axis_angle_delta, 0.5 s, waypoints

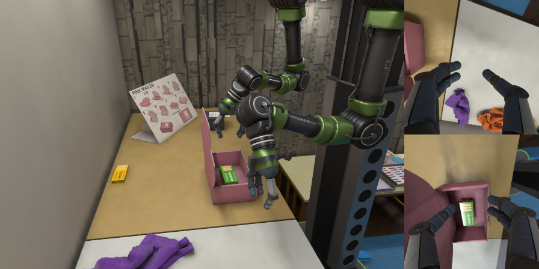R 375 -132 166, 0 0 -100, -98 17 0, 58, tips 0 -39 145, 12 37 146, -12 37 146. L 441 265 165, 0 0 -100, 0 100 0, 40, tips 0 29 146, 12 -27 147, -12 -28 147. Base. Camera 748 792 643, -24 -87 -43, -96 28 -4

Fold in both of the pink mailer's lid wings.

right position: 0.2 -0.2 0.0; rotation: 0.92 0.37 0.12 0.1; gripper: 5.9; thumb: 0.0 0.1 0.0; index: 0.0 0.0 0.0; middle: 0.0 0.0 0.0
left position: 0.1 -0.2 0.0; gripper: 4.0; thumb: 0.0 0.0 0.0; index: 0.0 0.0 0.0; middle: 0.0 0.0 0.0
base: -2.5 1.9 -4.3
